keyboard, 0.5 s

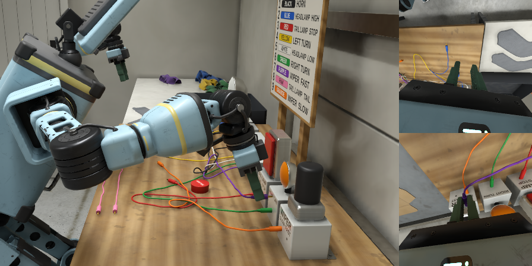R 141 395 840, 36 93 1, -2 0 100, 10. L -305 302 1724, 26 96 -5, 18 0 98, 26. Base. Camera 519, 1 30 96, 100 -3 0

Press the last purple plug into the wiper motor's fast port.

R> x10
